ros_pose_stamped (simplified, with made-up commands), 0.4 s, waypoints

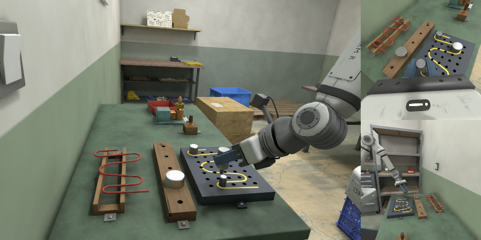R 565 57 105, 63 -47 -61, -60 -80 0, 27. Camera 633 582 371, 8 -94 -33, -99 -11 7
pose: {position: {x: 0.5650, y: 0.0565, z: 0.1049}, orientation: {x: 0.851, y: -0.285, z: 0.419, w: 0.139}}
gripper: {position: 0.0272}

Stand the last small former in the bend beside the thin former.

pose: {position: {x: 0.5128, y: 0.0092, z: 0.0943}, orientation: {x: 0.851, y: -0.286, z: 0.417, w: 0.141}}
gripper: {position: 0.0000}
